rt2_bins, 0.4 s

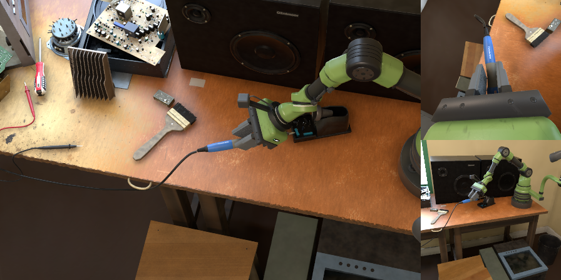R 446 83 146, 72 32 -62, 41 -91 1, 22. Camera 208 779 1516, 20 -43 -88, -96 -25 -10

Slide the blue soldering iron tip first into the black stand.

0 133 192 146 128 129 147 255
